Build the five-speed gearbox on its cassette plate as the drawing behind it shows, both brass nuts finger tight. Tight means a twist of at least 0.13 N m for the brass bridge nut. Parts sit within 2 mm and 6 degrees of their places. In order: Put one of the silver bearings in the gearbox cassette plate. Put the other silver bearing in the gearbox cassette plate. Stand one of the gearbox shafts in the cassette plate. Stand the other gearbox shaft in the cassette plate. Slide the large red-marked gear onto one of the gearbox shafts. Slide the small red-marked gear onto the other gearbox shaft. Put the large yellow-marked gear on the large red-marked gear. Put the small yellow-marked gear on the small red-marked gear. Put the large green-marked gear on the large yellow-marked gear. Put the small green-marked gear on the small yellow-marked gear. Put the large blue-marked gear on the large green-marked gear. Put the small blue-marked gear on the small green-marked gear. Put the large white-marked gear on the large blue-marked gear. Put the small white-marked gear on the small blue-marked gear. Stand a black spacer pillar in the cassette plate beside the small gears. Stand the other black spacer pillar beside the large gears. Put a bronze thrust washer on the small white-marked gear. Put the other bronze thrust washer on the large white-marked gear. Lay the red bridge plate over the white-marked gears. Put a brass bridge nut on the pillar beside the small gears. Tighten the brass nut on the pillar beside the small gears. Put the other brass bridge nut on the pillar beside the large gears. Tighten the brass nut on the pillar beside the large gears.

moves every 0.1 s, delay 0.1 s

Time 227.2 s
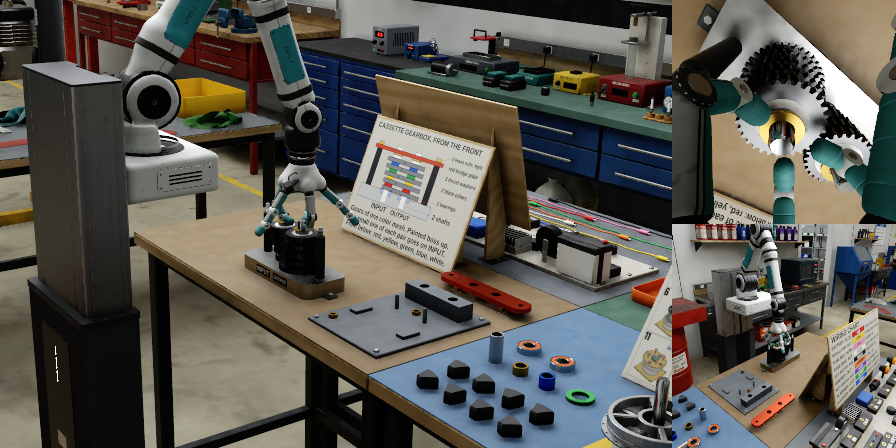C517 R486667786500600500464500593045t500469633i610465632m518525633r482525633l387463629e449512768

R518472494500507500500t500492508i504498496m505506508r495507508
R532479492500511500500i504498496m503504506r497504506
R543491490500516500500
R548500488500518500500
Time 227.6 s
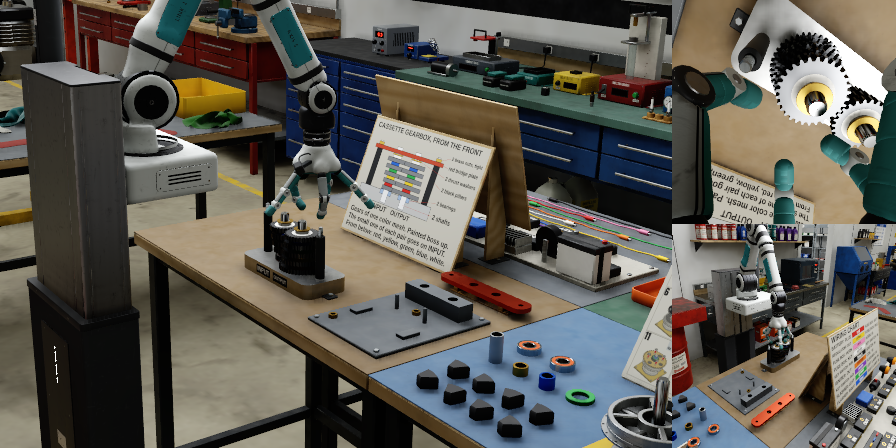C517 R497656783500600500477500597064t500460642i612464630m524533642r476533642l387463629e444508763

R550505488500518500500
R550507488500518500500
R549508488500519500500t500499501i501500499
R548508488500519499500
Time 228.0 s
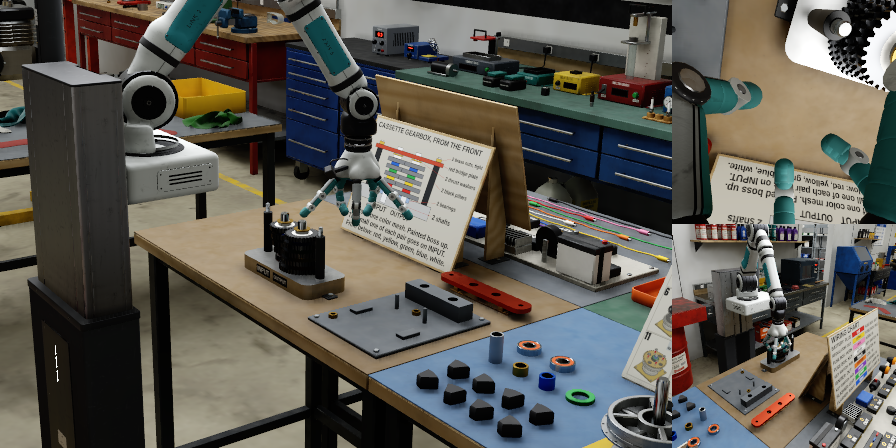C517 R519659778499600500505500600065t500460642i612463630m524533643r476533643l387463629e456515762

R548507488500518499500
R548507488499518499500
R549508488499518499500
R549508488500518499500
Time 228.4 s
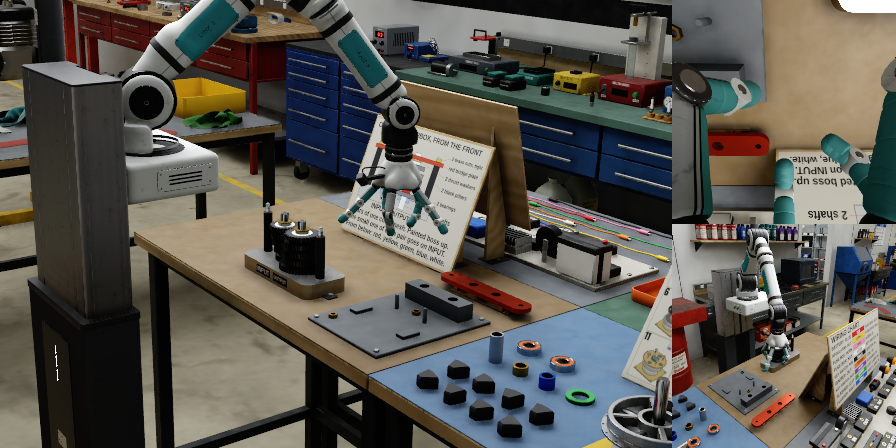C517 R540663773499600500533500595065t500459643i611464631m524533643r476533643l387463629e470525760

R548507488500518499500
R548507488500518499500
R548507489500518499500
R548509489500519499500
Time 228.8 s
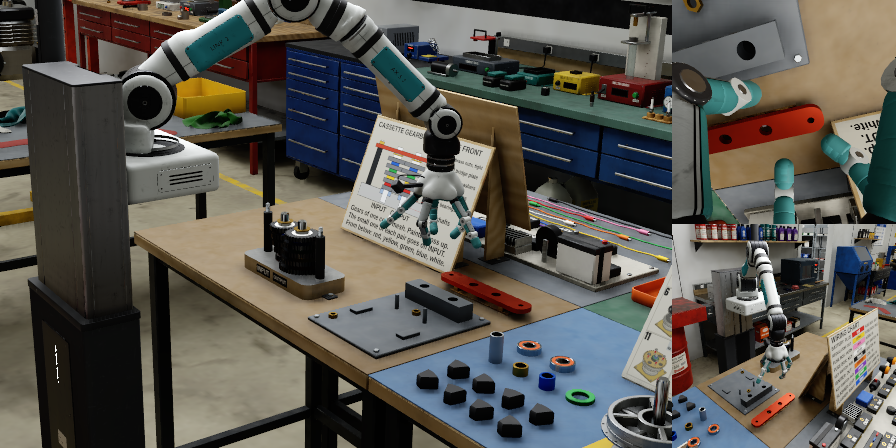C517 R562666768499600500557500582065t500459643i611464631m524533643r476533643l387463629e482539758

R548512489500518499500
R544519489500516499500
R536527491500514499500
R524528495500509499500
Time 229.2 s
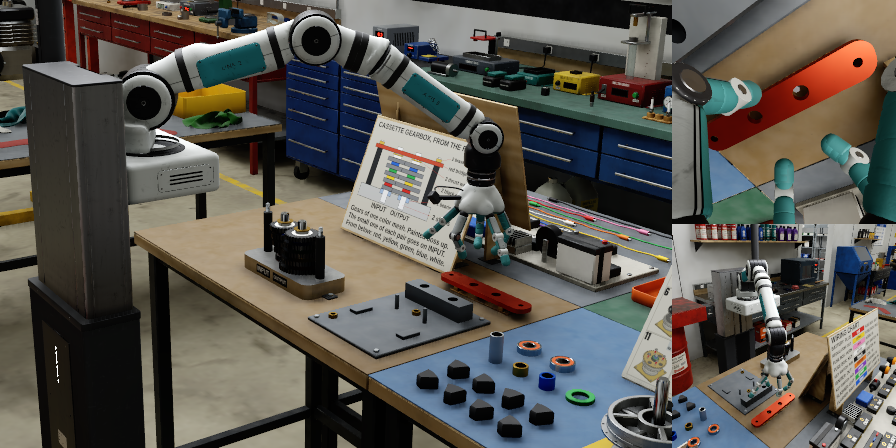C517 R583674764499600500577501564065t500459643i611464631m524533643r476533643l387463629e492559756

R511521498500504499500
R503513499
R500507499
R499502500500500499500
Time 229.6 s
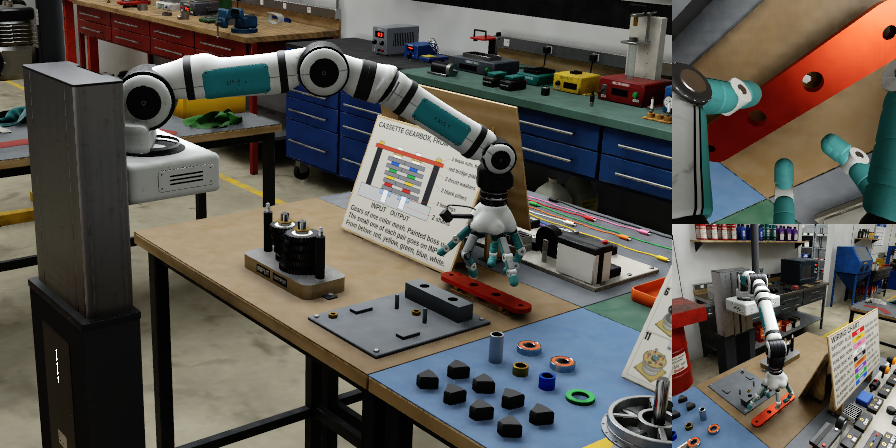C517 R588683762499600500581501559065t500459643i611464631m524533643r476533643l387463629e497574755

hold
hold
R499499500
hold
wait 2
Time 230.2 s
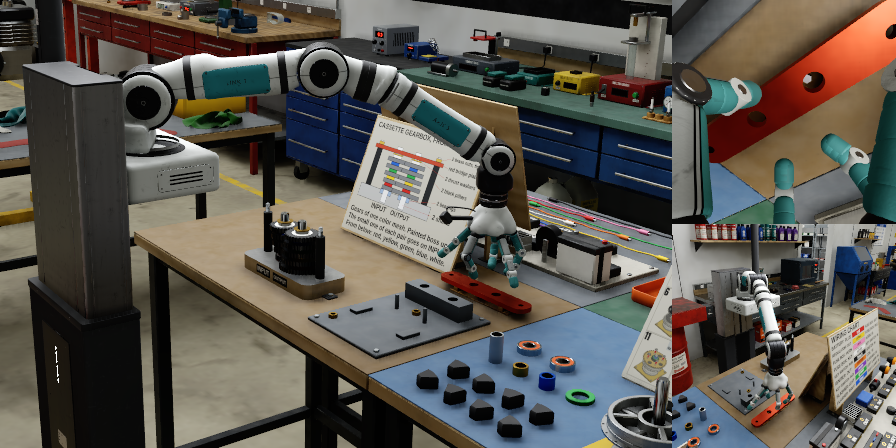C517 R588683763500600500581500559065t500459643i611464631m524533643r476533643l387463629e497575755

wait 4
R498498501
hold
hold
hold
R498507500
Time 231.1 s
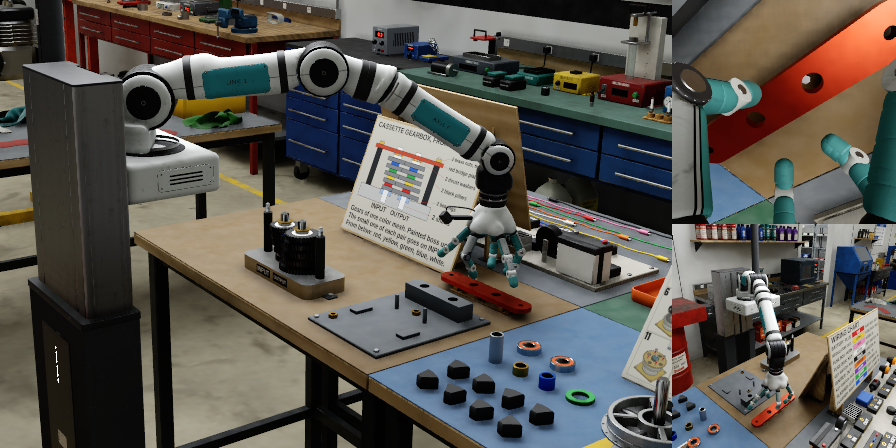C517 R588683763500600500581500559065t500459643i611464631m524533643r476533643l387463629e497574756

R498516500
R498522500i502499498
R499523500
R498520500
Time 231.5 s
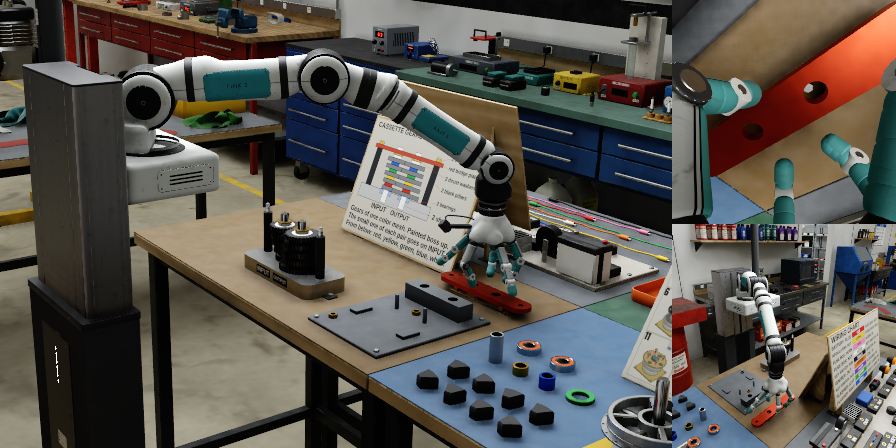C517 R587689763500600500581500559065t500459643i611464631m524533643r476533643l387463629e497579756

R498513500
R499506500
hold
hold
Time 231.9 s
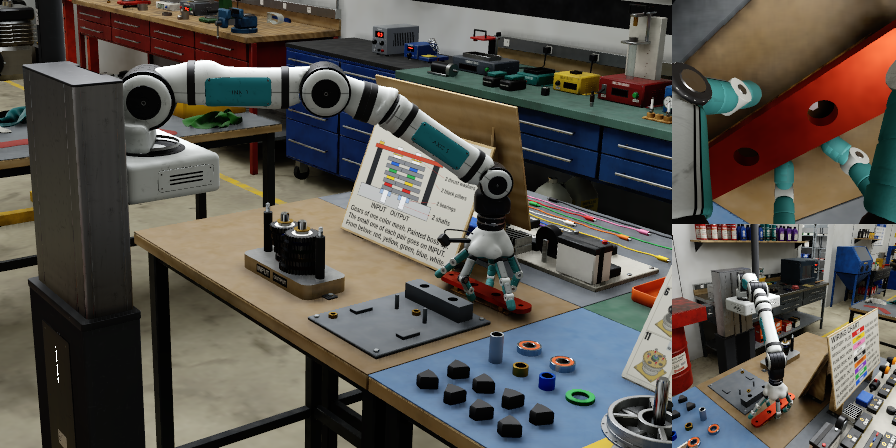C517 R587696763500600500581500559065t500459643i613463629m524533643r476533643l387463629e498585756

hold
Rt500503496m498497496r502498496
Rt500504494m497496494r502496494
Rt500504495m497497494r502496494
Rt500504495m498497494r502496494
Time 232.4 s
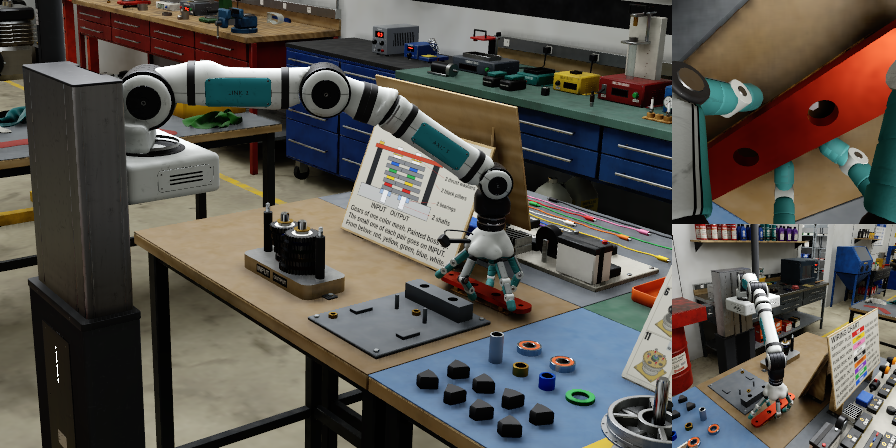C517 R587696763500600500581500559059t500462640i613463629m522530640r478530640l387463629e498585756

Rt500503496m497496495r503496495
Rt500503497
Rt500499502m500499499r500501500
Rt500503502i499501501m498497499r502498499l502501502
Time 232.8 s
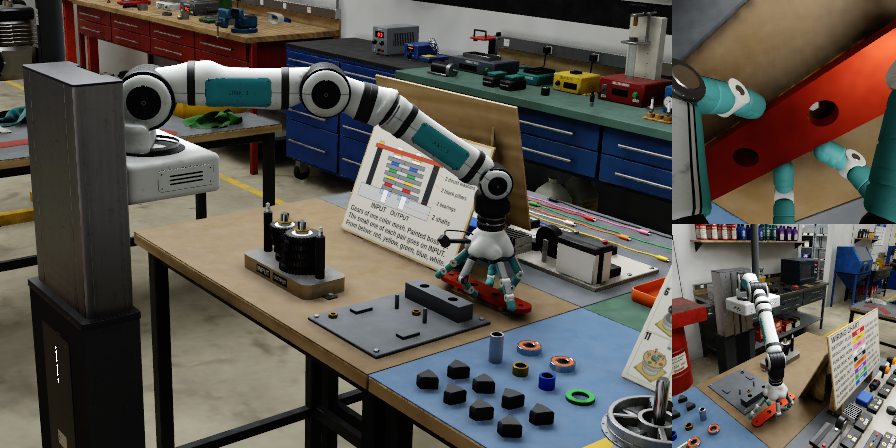C517 R587696763500600500581500559051t500465635i613463629m519527634r481527634l387463629e498585756

Rt500508499i496502504m496494498r504494498l505502504
Rt500512495i493502506m494492496r506491495l506502505
Ri492502506m495492496r505492496l506502505
Rt500512492i493502506m495491494r505491494l506502505
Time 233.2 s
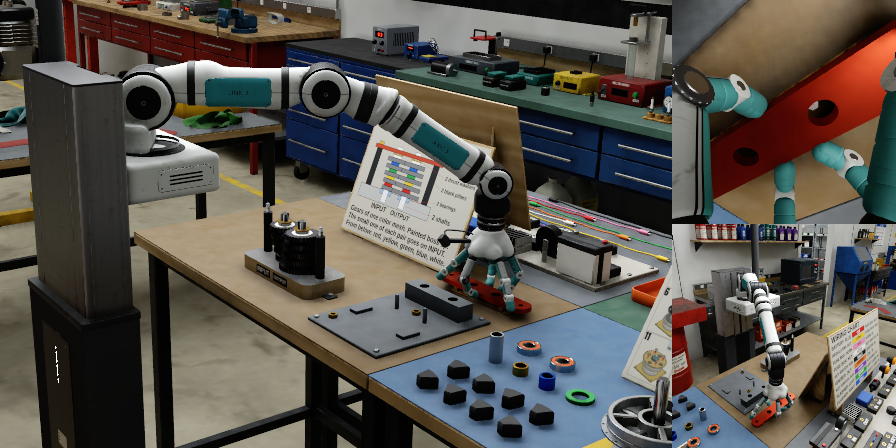C517 R587696763500600500581500559048t500466637i608464633m517526634r482526634l391464632e498585756

Ri494503505m496491494l506502505
Ri494503505l506503505
Rl506503504
R499494500l506503504
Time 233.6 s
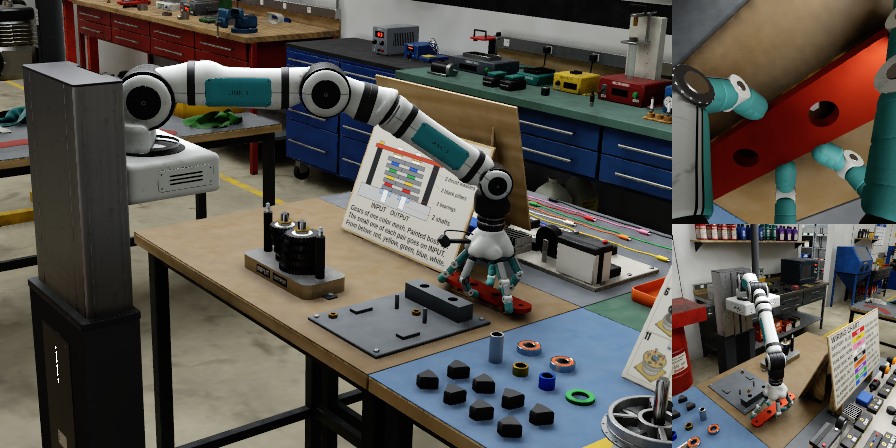C517 R587696763500600500581500559048t500467636i604465637m517526633r483526633l396465636e498585756

R499488500r504490494l506503504
R496477501m497490495l506504504
R492466502
R483460504
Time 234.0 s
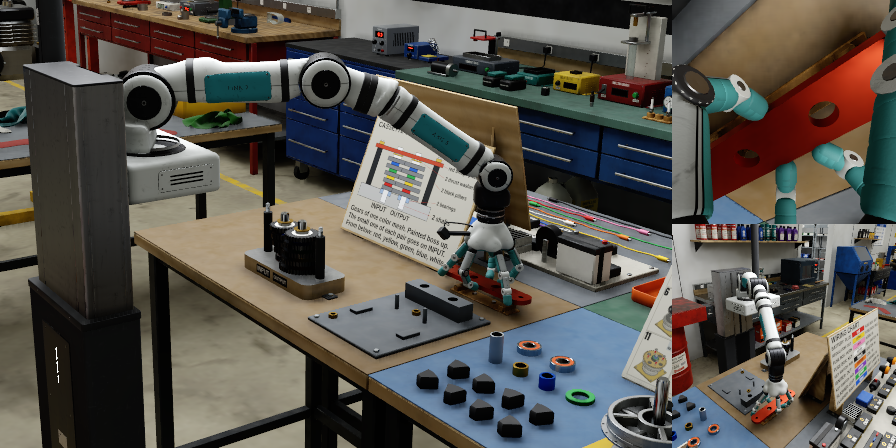C517 R587690763500600500581500559048t500467636i603465637m517527633r483527633l400466638e497580756

R470462508r503489494l506504504
R460469511
R454476513
R451482514
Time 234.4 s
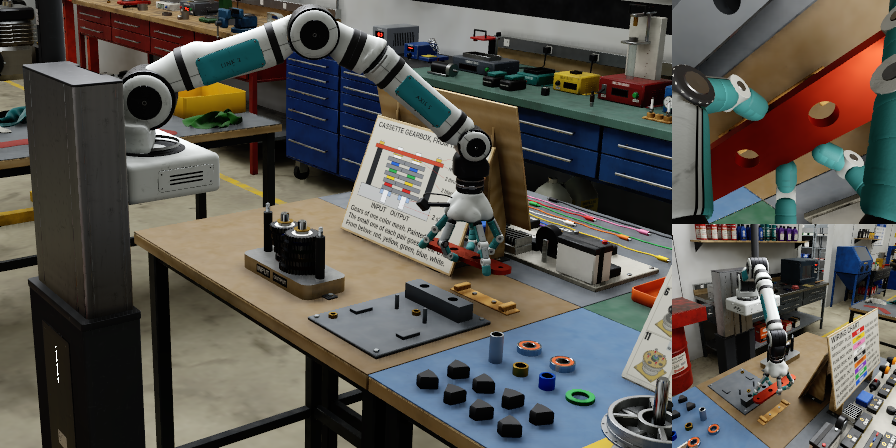C517 R573676767501600500581500559048t500467636i603464637m517527633r483527633l401466639e491556757

R450484514
R450485514
R451486513m498489495r502488494l505504503
R451486513
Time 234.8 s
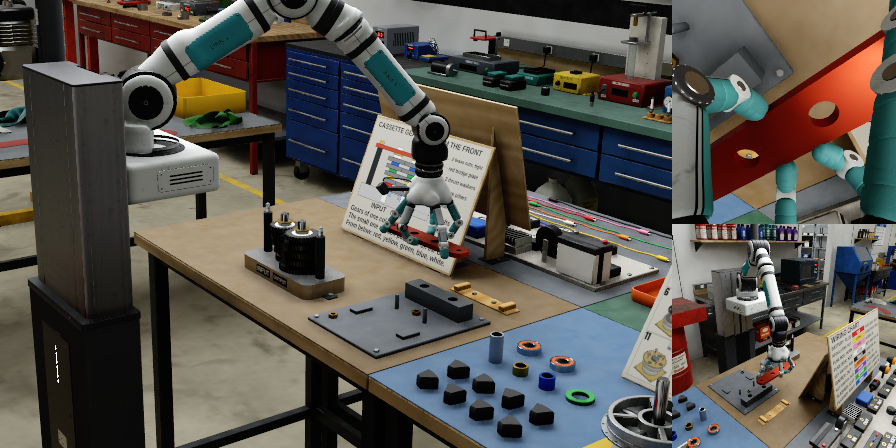C517 R552669773501600500581500559048t500467636i603464637m517527633r483527633l402466639e480537760

R450485513
R450485513
R451486513
R451486514
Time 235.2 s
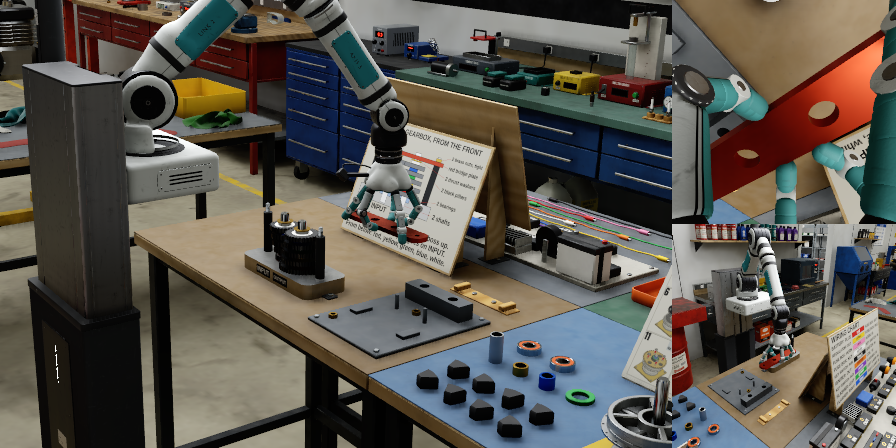C517 R530664779501600500581500559048t500467636i603464637m517527634r483527633l403466640e468524763

R451485513
R451485513
R451486513
R451486513m499489495r501488494
